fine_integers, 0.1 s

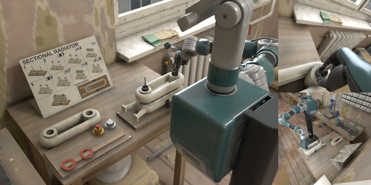R 574 -407 147, 14 14 -98, 73 -68 0, 17, tips 16 24 124, 15 66 125, 7 45 63, -10 43 56, -22 42 51. Base. Camera -291 550 941, 62 -52 -59, -65 -76 -1
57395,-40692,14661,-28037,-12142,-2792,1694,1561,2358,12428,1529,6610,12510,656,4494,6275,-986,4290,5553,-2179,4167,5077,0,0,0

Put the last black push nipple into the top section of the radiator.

57344,-40686,14069,-28030,-12144,-2789,195,1618,3912,12037,1696,5223,12082,653,4496,6267,-1009,4233,5607,-2125,4125,5119,11,-7,0
